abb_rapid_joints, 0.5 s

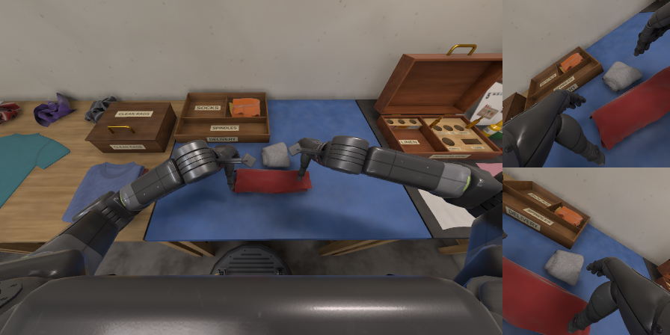R joints 62 56 -75 133 35 -77 82, 409 -158 86, 4 16 -99, 100 -3 3, 96, tips 15 -12 123, 21 106 124, 4 106 125, -13 107 122, -28 104 103. L joints 41 29 -53 133 24 -101 66, 375 56 89, -1 -16 -99, -100 7 0, 96, tips 15 12 123, 21 -106 124, 4 -106 125, -13 -107 122, -28 -104 102. Torso joints 295. Base. Head 0 54. Camera 82 -1 553, 55 0 -84, 0 -100 0
T_ROB_R: MoveAbsJ [62.4,56.2,-74.8,133.2,34.8,-77.0,82.1], vmax, fine, tool0;
T_ROB_R: g_MoveTo 96.0;
T_ROB_R: Set_thumb [14.9,-12.4,122.9];
T_ROB_R: Set_index [20.9,105.5,124.2];
T_ROB_R: Set_middle [3.6,106.2,125.4];
T_ROB_R: Set_ring [-12.8,106.9,121.9];
T_ROB_R: Set_little [-27.6,103.7,102.6];
T_ROB_L: MoveAbsJ [40.6,28.7,-53.1,133.4,23.7,-100.8,66.3], vmax, fine, tool0;
T_ROB_L: g_MoveTo 96.0;
T_ROB_L: Set_thumb [15.0,12.1,123.1];
T_ROB_L: Set_index [21.1,-105.7,124.2];
T_ROB_L: Set_middle [3.8,-106.0,125.3];
T_ROB_L: Set_ring [-12.8,-107.4,122.0];
T_ROB_L: Set_little [-28.2,-104.3,102.2];
Set_torso [295.0];
Set_base [0.0,0.0,0.0];
Set_head [0.0,54.5];

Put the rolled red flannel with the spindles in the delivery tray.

T_ROB_R: MoveAbsJ [59.2,62.1,-74.7,137.6,33.9,-74.0,83.3], vmax, fine, tool0;
T_ROB_R: Set_thumb [15.1,-11.8,122.7];
T_ROB_R: Set_index [20.8,105.6,124.5];
T_ROB_R: Set_middle [3.6,106.3,125.3];
T_ROB_R: Set_ring [-12.7,106.9,121.9];
T_ROB_R: Set_little [-27.8,105.0,102.2];
T_ROB_L: MoveAbsJ [40.3,23.3,-56.6,130.4,19.0,-101.6,68.7], vmax, fine, tool0;
T_ROB_L: Set_thumb [15.1,11.9,123.5];
T_ROB_L: Set_index [21.0,-105.5,124.1];
T_ROB_L: Set_middle [3.9,-106.2,125.2];
T_ROB_L: Set_ring [-12.7,-107.3,122.0];
T_ROB_L: Set_little [-28.2,-104.5,102.6];
